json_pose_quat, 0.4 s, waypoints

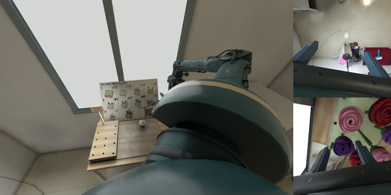R 245 -692 187, 1 0 -100, -96 29 -1, 63. L 269 337 419, 0 -1 -100, -48 88 0, 110. Base. Head -57 40. Camera 76 -72 653, 42 -64 -64, -84 -55 0
{"right": {"position": [0.245, -0.692, 0.187], "rotation": [0.004, -0.594, 0.804, -0.002], "gripper": 0.063}, "left": {"position": [0.269, 0.337, 0.419], "rotation": [0.002, 0.245, -0.969, 0.003], "gripper": 0.110}, "base": [0.000, 0.000, 0.000], "head": [-0.992, 0.699]}

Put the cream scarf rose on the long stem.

{"right": {"position": [0.265, -0.636, 0.223], "rotation": [-0.001, -0.655, 0.756, -0.003], "gripper": 0.071}, "left": {"position": [0.268, 0.337, 0.419]}}
